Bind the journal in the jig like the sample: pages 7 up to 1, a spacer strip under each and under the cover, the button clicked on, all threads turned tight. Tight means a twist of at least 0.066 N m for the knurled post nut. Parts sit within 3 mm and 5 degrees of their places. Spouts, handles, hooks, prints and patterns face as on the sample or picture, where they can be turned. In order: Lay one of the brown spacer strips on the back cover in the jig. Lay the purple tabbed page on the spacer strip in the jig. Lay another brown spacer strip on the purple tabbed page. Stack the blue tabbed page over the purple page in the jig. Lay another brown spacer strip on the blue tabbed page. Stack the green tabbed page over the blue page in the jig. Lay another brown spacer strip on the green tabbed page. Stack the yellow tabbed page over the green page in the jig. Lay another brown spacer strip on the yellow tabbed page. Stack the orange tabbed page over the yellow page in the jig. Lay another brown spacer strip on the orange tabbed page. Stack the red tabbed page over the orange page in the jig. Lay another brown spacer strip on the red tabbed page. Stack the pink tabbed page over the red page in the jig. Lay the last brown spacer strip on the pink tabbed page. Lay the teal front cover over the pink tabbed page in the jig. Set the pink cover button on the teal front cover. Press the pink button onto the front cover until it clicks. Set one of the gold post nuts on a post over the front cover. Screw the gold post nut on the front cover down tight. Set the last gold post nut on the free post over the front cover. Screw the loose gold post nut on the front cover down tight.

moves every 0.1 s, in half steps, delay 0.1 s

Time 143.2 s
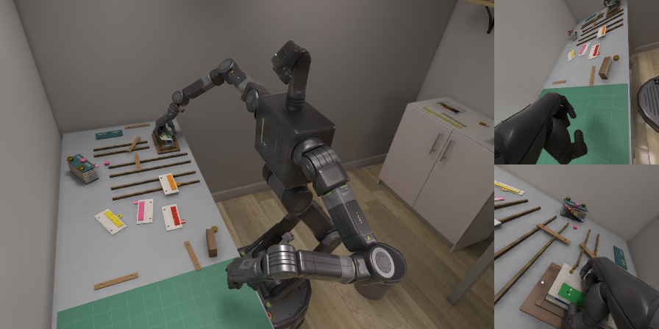C536 R406729615507598483407500464031t515515610i516579612m506544565r490543557l478541552e488640631 L510704387500600500589500455013t517473606i517433608m506457574r490460566l479461560e600682391

R499500497t500501500i500499500
R499494497t500499501i500500501
R499492497t499499502i500501503
Rt499498504i500502504
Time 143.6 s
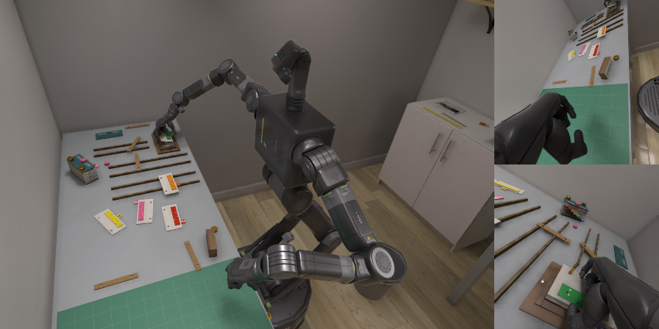C536 R406729615507598483407500464033t514514611i515580614m506544565r490543557l478541552e488640631 L510704387500600500589500455013t517473606i517433608m506457574r490460566l479461560e600682391

Rt500498504i500502505
Rt501496507i500506509m500500502r500499501l500500501
Rt501493510i501505510m500499505r500498504
Rt502493508i501506507m500500506r500499504l501497503
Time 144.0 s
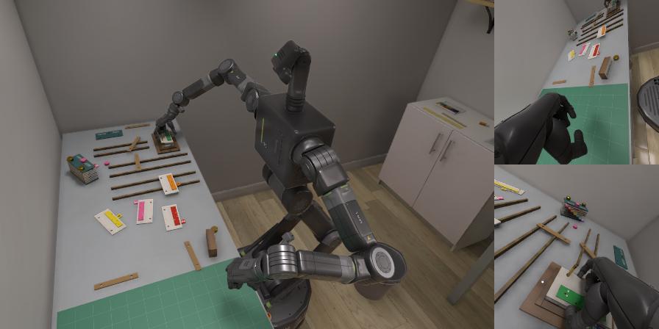C536 R406729615507598483407500464042t515509620i515587624m506544567r490541559l478541553e488640631 L510704387500600500589500455013t517473606i517433608m506457574r490460566l479461560e600682391

Rt501495505i500503502m500500506r500499503l501498505
Rt502498501m500500504r500500502
Rt499493501i499506499m500500503r500500502
Rt499493500r500500502l500500502
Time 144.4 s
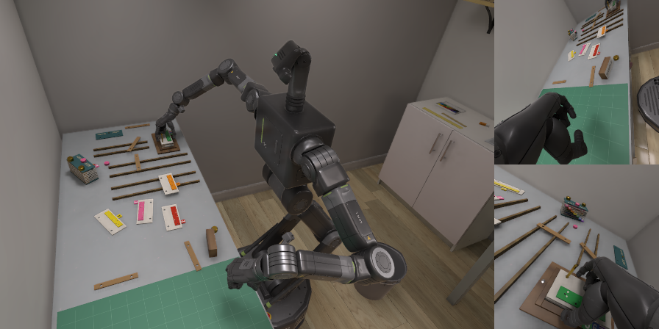C536 R406729615507598483407500464050t516503625i515591626m506544573r490541563l479539558e488640631 L510704387500600500589500455013t517473606i517433608m506457574r490460566l479461560e600682391

Ri500505499r500500502
Rr500500502
Rr500500502
hold
Rr500499501l500500501
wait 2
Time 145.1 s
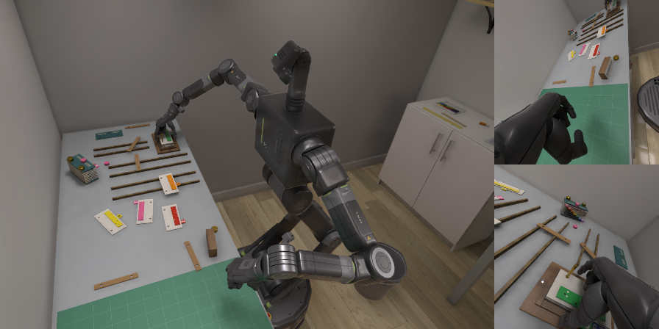C536 R406729615507598483407500464057t515498624i515596625m506544574r490540566l478539560e488640631 L510704387500600500589500455013t517473606i517433608m506457574r490460566l479461560e600682391

R498488499
R498476499
R498456499
R499442497
R498436499
